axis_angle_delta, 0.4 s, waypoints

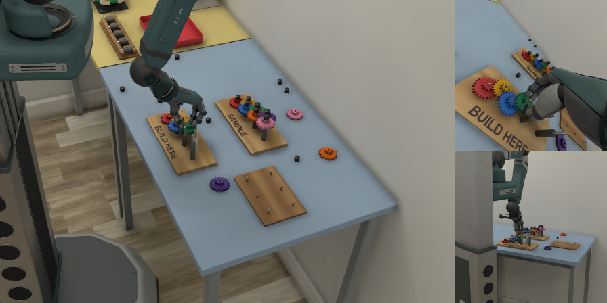R 373 114 62, 2 -3 -100, 94 35 0, 16, tips 15 33 123, 24 64 125, 7 65 125. Base. Camera 280 -1133 1096, 12 73 -67, 99 -12 6

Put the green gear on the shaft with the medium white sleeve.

position: 0.0 -0.1 -0.1; gripper: 1.3; thumb: 0.1 0.1 0.0; index: 0.0 -0.1 0.0; middle: 0.0 -0.1 0.0
